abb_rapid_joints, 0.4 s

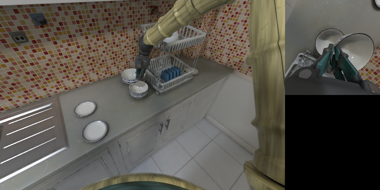R joints 136 5 27 91 -21 -42 66, 821 6 1052, 12 16 -98, 57 80 20, 7. Torso joints 640. Base. Camera 134 -2 1495, 74 -1 -67, -2 -100 0
MoveAbsJ [136.4,4.6,27.0,91.0,-21.2,-42.3,65.9], vmax, fine, tool0;
g_MoveTo 6.7;
Set_torso [639.6];
Set_base [0.0,0.0,0.0];

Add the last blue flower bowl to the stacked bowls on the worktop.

MoveAbsJ [140.5,5.0,23.4,97.0,-19.5,-38.4,71.3], vmax, fine, tool0;
g_MoveTo 0.4;
